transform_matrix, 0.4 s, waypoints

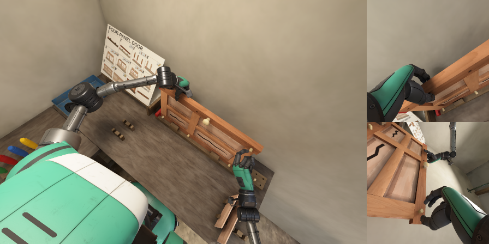R 520 -278 324, 100 -1 2, 1 94 35, 30, tips 15 24 124, 24 69 125, 6 69 125, -10 40 66, -21 39 60. L 581 131 330, 1 0 -100, -100 1 -1, 26, tips 12 -24 127, 23 -65 124, 6 -65 123, -10 -40 61, -21 -40 55. Base. Camera 139 -117 964, 45 21 -87, 59 -80 12
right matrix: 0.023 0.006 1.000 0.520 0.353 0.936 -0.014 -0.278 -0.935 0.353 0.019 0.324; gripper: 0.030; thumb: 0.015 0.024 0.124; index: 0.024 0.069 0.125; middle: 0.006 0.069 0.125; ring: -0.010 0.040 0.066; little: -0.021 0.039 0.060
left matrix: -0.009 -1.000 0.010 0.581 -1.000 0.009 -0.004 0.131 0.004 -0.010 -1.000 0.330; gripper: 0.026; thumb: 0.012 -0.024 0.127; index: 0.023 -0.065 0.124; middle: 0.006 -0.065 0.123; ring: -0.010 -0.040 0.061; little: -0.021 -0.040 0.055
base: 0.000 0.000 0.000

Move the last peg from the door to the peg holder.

right matrix: 0.010 0.003 1.000 0.537 0.348 0.938 -0.006 -0.276 -0.937 0.348 0.008 0.323; gripper: 0.018; thumb: 0.015 0.031 0.124; index: 0.024 0.062 0.125; middle: 0.006 0.062 0.125
left matrix: -0.010 -1.000 0.011 0.581 -1.000 0.010 -0.004 0.131 0.004 -0.011 -1.000 0.330; gripper: 0.011; thumb: 0.012 -0.033 0.126; index: 0.023 -0.060 0.123; middle: 0.006 -0.061 0.122; little: -0.020 -0.040 0.055
